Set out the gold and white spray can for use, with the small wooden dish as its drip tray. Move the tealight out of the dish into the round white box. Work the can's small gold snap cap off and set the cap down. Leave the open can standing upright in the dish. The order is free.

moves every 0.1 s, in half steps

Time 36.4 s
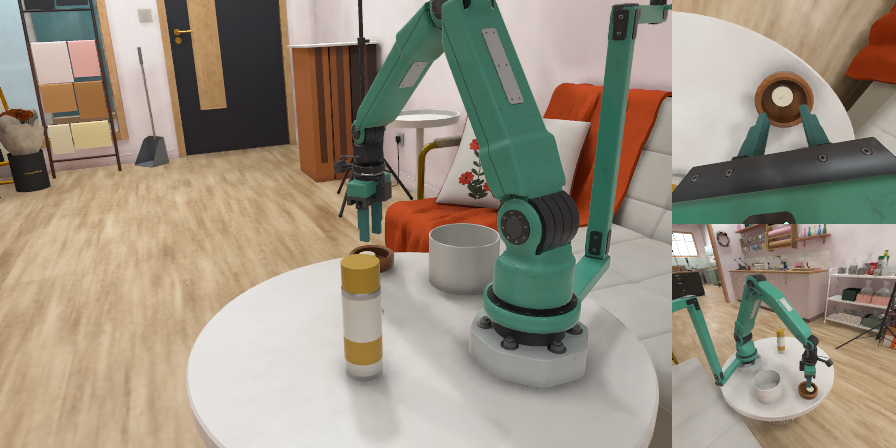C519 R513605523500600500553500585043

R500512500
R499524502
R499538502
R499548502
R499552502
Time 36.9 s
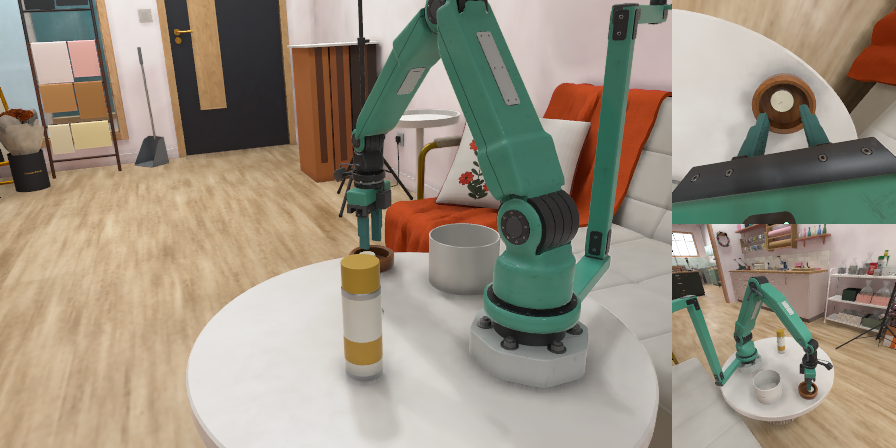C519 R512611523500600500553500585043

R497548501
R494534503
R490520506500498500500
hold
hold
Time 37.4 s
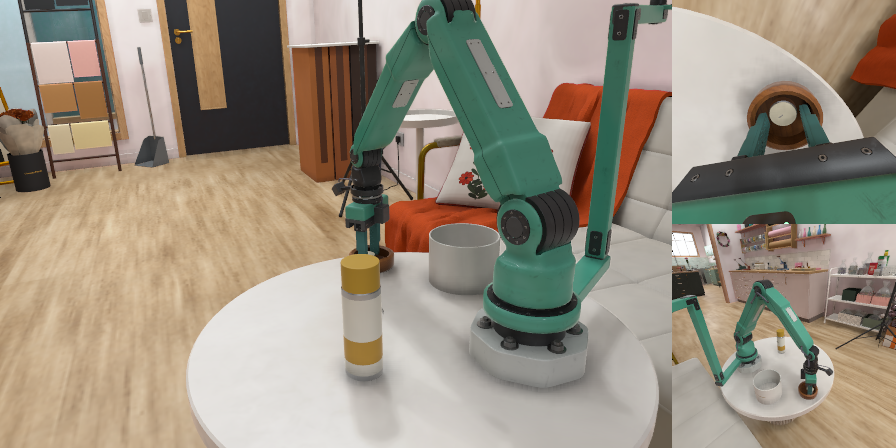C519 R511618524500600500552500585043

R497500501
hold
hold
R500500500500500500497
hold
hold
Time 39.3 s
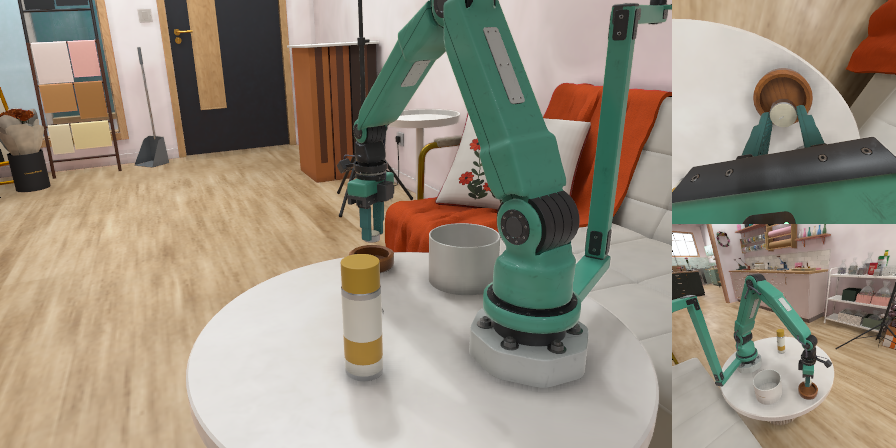C519 R515603522500600500561500579036

R586418450500538500500
R594430443498542499500
R598440440498544499500
R598454440498546499500
R597468442498548499500
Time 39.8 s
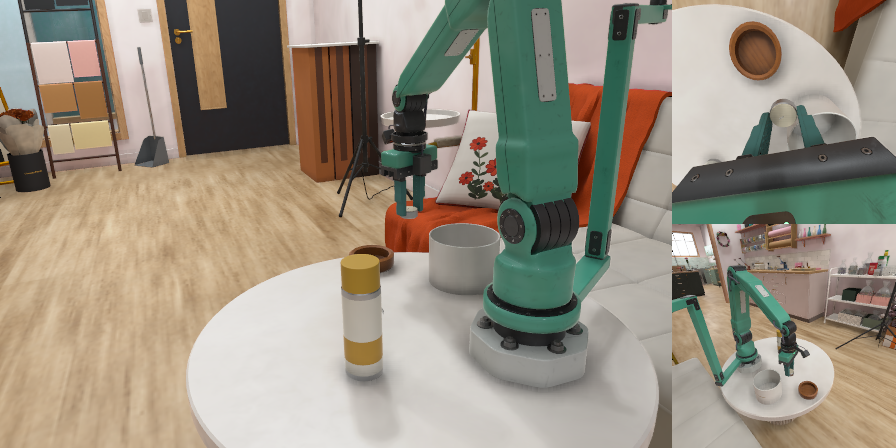C519 R534588510500600500582500557036

R592482446500548500500
R588494449500548500500
R580504451500546500500
R573512456498542499500
R558518466498534499500
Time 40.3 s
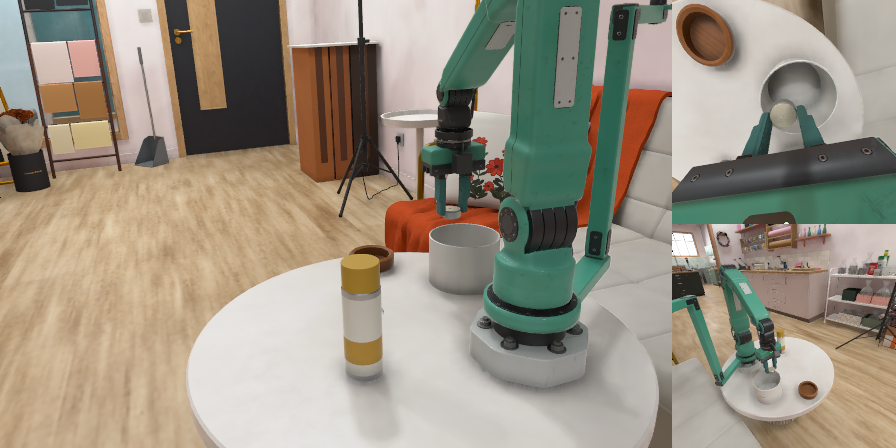C519 R553586499500600501597500526036

R541522477498524499500
R521520487500514500500
hold
hold
hold
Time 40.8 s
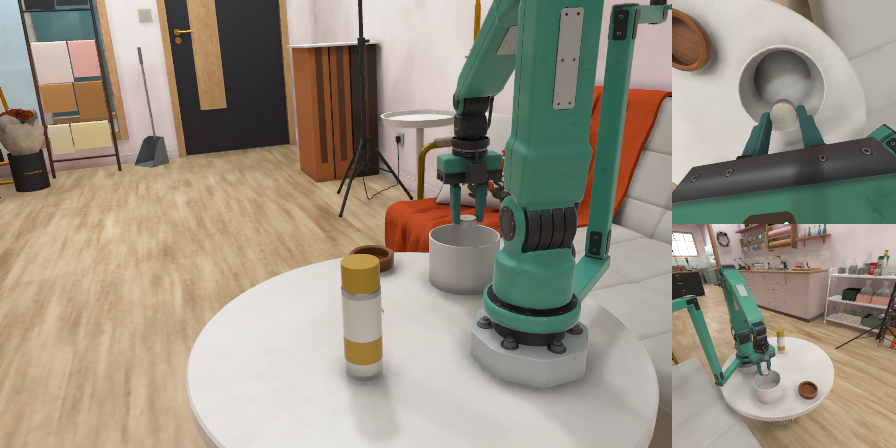C519 R558590496500600500599500514036

R500502500
R500510500
R500524500
R500548500
R501570498
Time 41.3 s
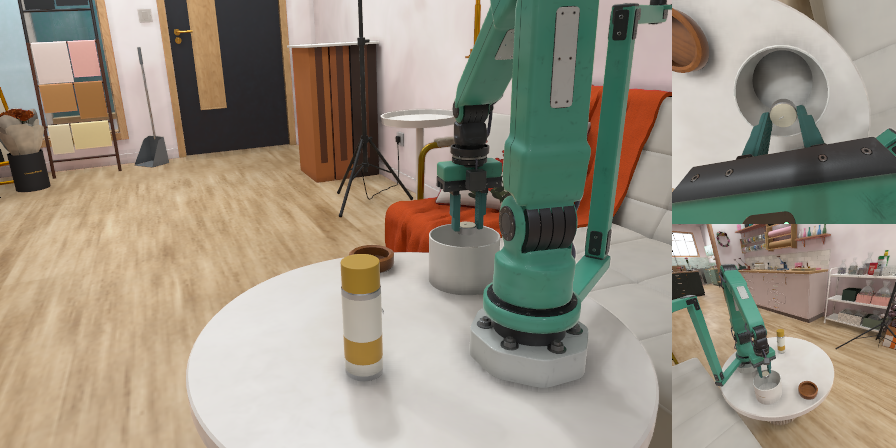C519 R558595496500600500599500515036

R501584498
R502590501
R500584500
R500576500
R500560500
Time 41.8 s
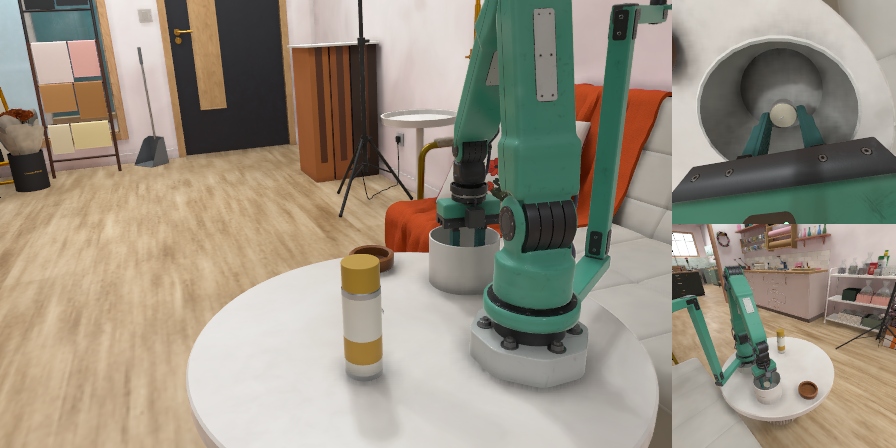C519 R558613496500600500599500515036

R500548500
R501534498
R501522498500500500508
R500512500
hold
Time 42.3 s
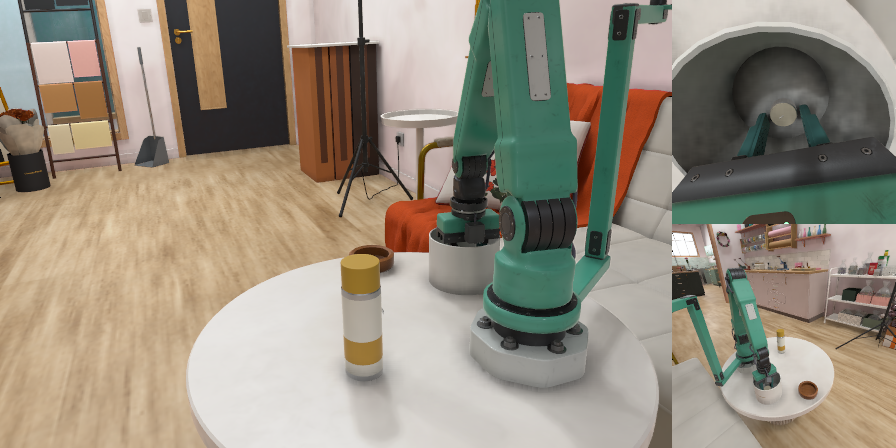C519 R558619496500600500599500515044

hold
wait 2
R500486500
R500472500
R500446500
R500422500
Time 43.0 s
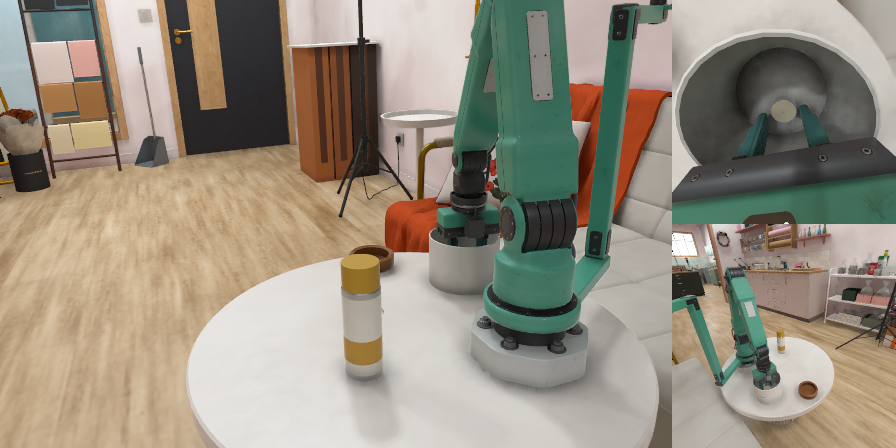C519 R558615496500600500599500515044

R500398500
R498382499500502500500
R491376488500504500500
R479380472500506500504
R465388453498508499500
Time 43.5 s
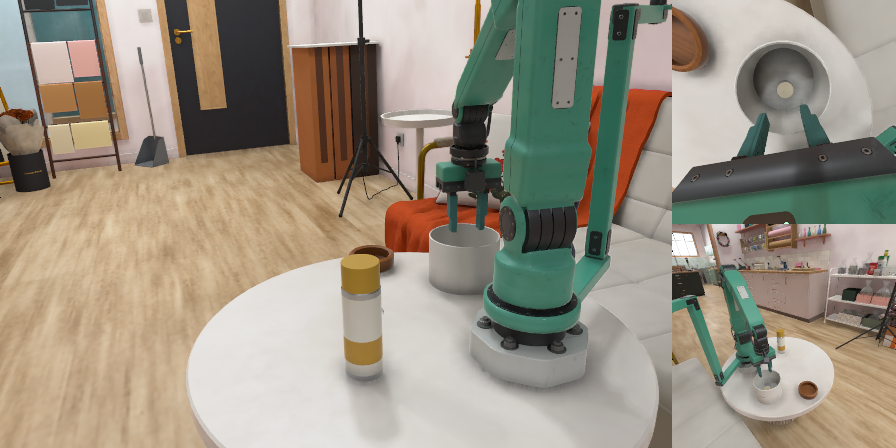C519 R557591494500600501599500513044

R454398440498510499507
R444410425498510499500
R437420416500508500504
R432434409
R429448405500500500504
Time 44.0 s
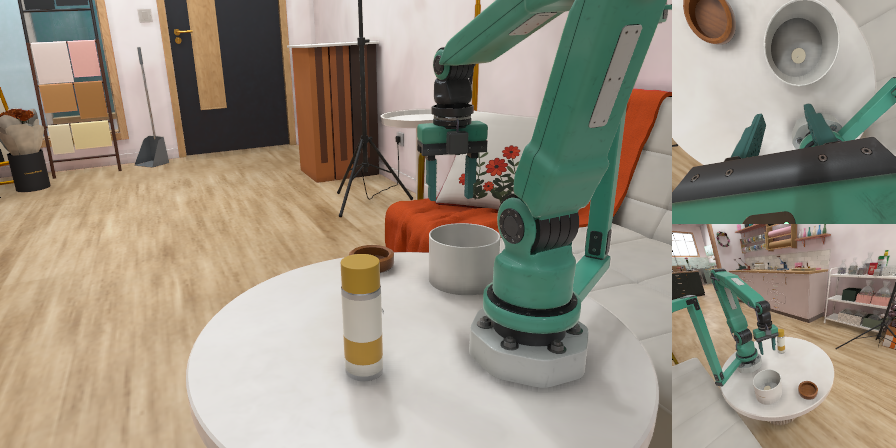C519 R545571479500600501600500507055

R428464404498496499500
R428476407498492499504
R428486407498490499500
R430496408500488500500
R428504407500488500504
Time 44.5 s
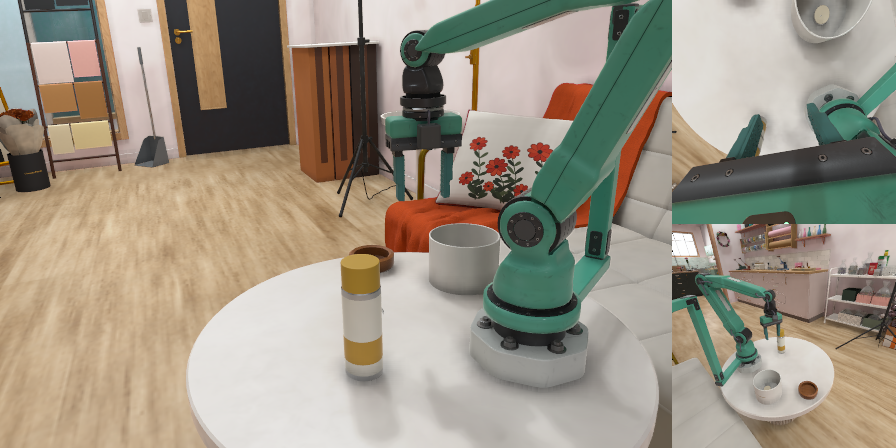C519 R530566459500600500599500512063

R428510407500490500500
R426516403500494500504
R423520400
R422524399500502500503
R424524402500506500500
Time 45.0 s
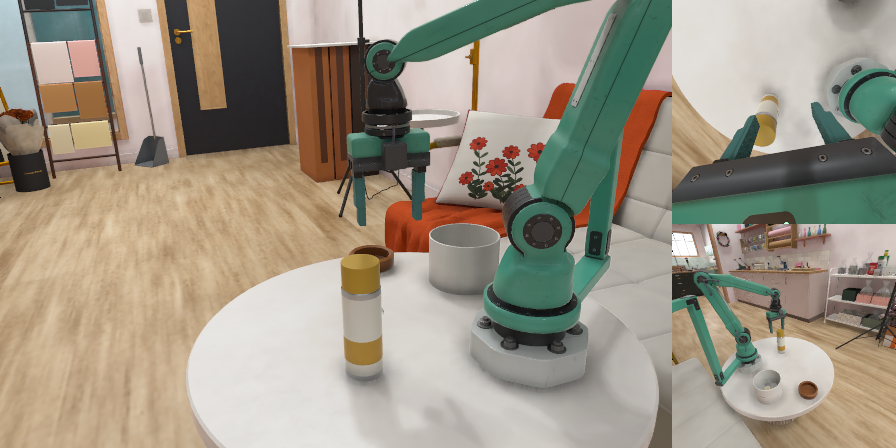C519 R514569439500600500599500516074

R433522414500510500500
R449516435499510502500
R465512455
R481506476499504502500
R492504489
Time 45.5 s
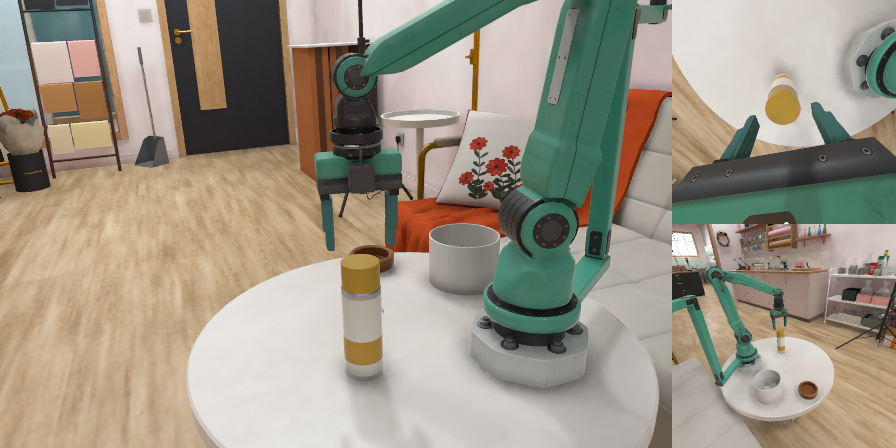C519 R504572425500600500599500511074

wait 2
R500500500500500500500
hold
R500506500
R500516500500500500497
R500532500
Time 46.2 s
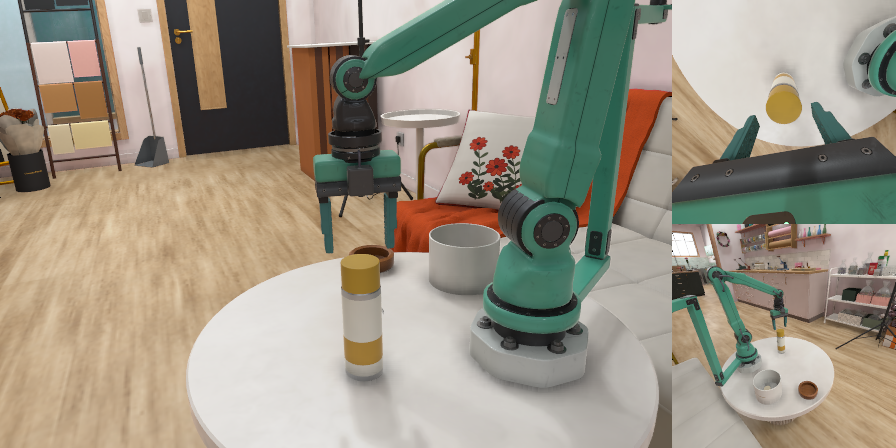C519 R504573425500600500599500510074

R500548500
R500556500
R502554501
R500542500
R500530500
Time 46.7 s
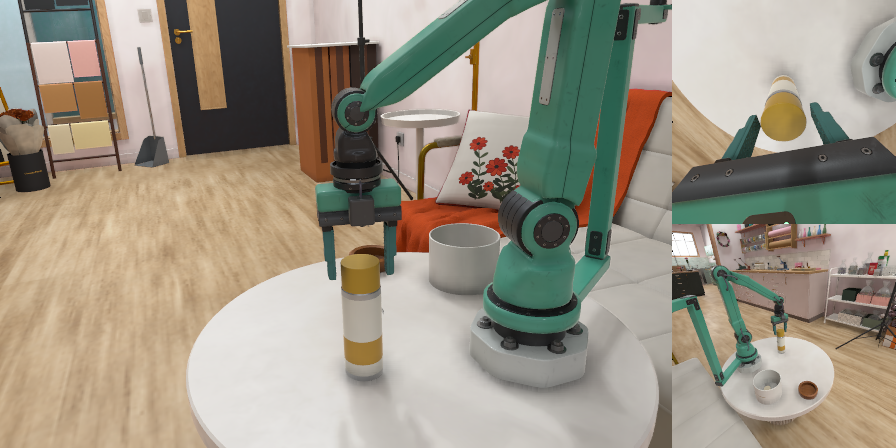C519 R504583425500600500599500510071

R500518500500500500497
hold
R500502500500500500497
R500500500500500500495
hold
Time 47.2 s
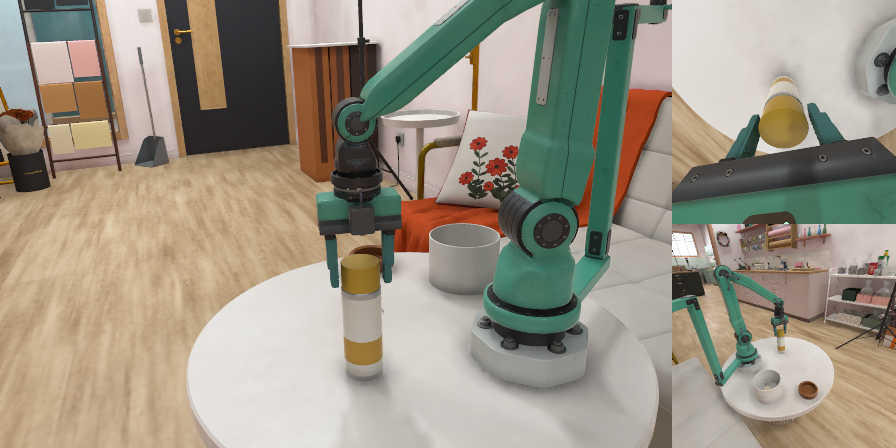C519 R504586425500600500599500510064

R500500500500500500495
hold
R500500500500500500495
hold
R500500500500500500495
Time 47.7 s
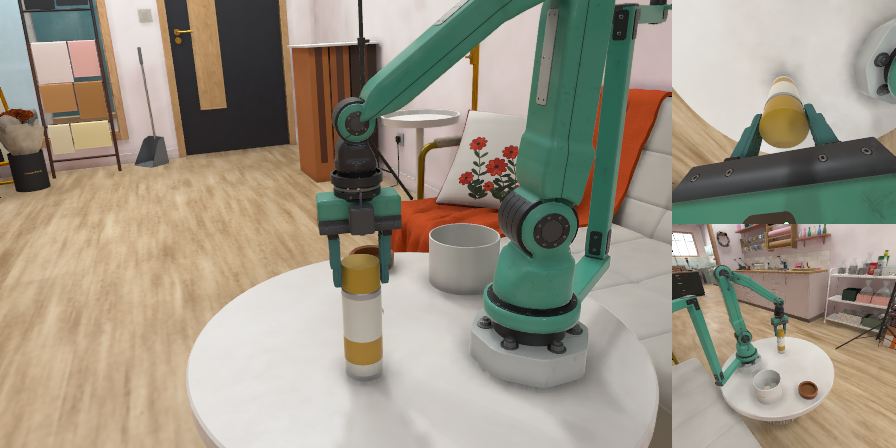C519 R504586425500600500599500510056

hold
R500500500500500500495
R500500500500500500504
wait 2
R500490500
R500482500
R500482500
hold
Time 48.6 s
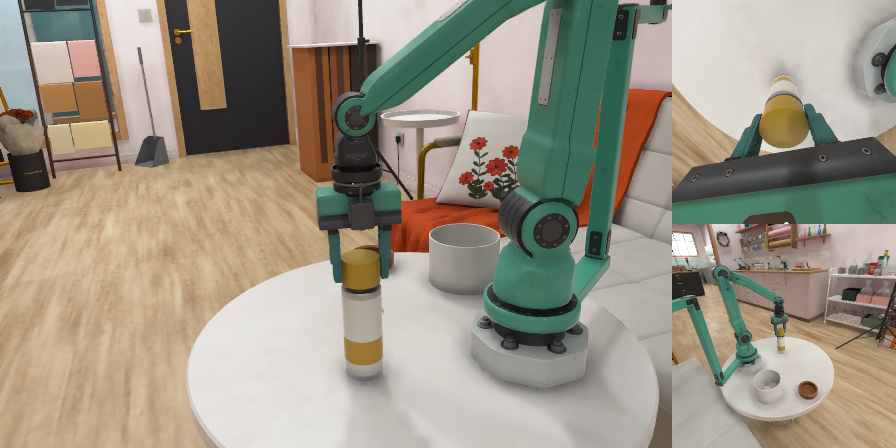C519 R504583425500600500599500510055

hold
hold
R500486500
R498474499500498500500
R487462495500490500500
